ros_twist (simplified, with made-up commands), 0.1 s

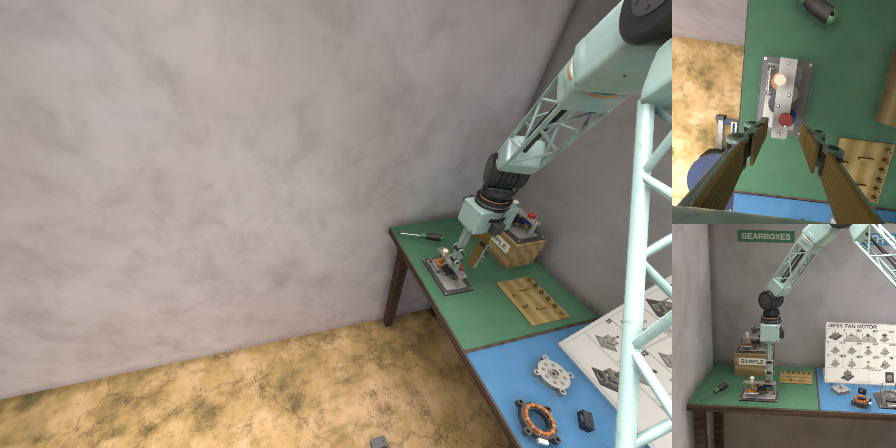R 796 204 940, 0 0 -100, 70 -72 0, 56. Camera 53 255 1598, 66 41 -63, 53 -85 0

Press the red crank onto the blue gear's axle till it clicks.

twist: {linear: {x: -0.058, y: 0.033, z: 0.185}, angular: {x: 0.00, y: 0.00, z: 0.00}}
gripper: {position: 0.096}
